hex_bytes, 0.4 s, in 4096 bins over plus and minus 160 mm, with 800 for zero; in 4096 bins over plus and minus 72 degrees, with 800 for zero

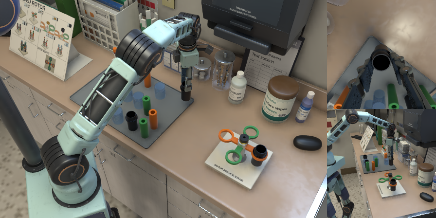R 64 930 957, 0 100 1, 25 1 -97, 39. Base. Camera 1077, -2 75 66, 100 3 0

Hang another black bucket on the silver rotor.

8CDC71683800800800C2A800800800
